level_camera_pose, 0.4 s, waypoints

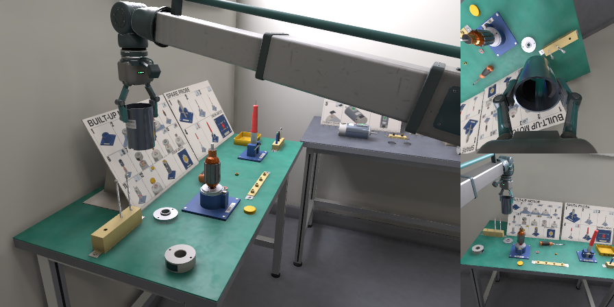R -227 206 815, 0 100 0, -74 0 -67, 69. Base. Camera 500, 1 35 94, 100 -2 0
R443551454500600500426500433069 B500500500

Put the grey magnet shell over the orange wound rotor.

R456550458501600500467500406060
